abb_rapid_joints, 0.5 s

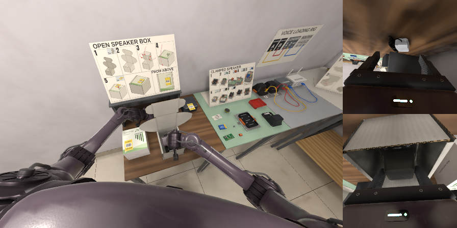R joints 24 15 -61 98 -34 -70 74, 438 74 92, 43 19 -88, -42 91 -1, 74. L joints 22 31 -25 67 -43 -9 24, 623 196 60, 55 -52 -65, 69 72 0, 101. Torso joints 861. Base. Head 10 52. Camera 130 14 745, 60 10 -79, 17 -99 0
T_ROB_R: MoveAbsJ [24.5,15.2,-61.2,97.6,-33.8,-70.4,73.6], vmax, fine, tool0;
T_ROB_R: g_MoveTo 73.5;
T_ROB_L: MoveAbsJ [22.1,31.1,-24.7,66.6,-43.0,-8.6,23.6], vmax, fine, tool0;
T_ROB_L: g_MoveTo 101.0;
Set_torso [861.2];
Set_base [0.0,0.0,0.0];
Set_head [9.5,52.0];

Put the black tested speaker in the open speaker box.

T_ROB_R: MoveAbsJ [26.6,16.3,-67.0,93.7,-27.4,-66.3,73.0], vmax, fine, tool0;
T_ROB_R: g_MoveTo 88.5;
